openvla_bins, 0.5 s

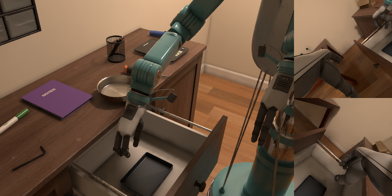R -47 145 782, -1 82 58, -55 48 -68, 30, tips 15 24 125, 21 69 126, 4 69 125. L 294 69 679, -1 82 57, 56 -47 68, 96, tips 15 12 123, 21 -106 124, 4 -106 125. Camera 787, 1 -82 -57

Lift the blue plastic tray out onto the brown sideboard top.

128 159 149 128 128 128 81 128 128 128 128 128 128 128 128 128 128 158 149 128 128 128 255 128 128 128 128 128 128 128 128 128
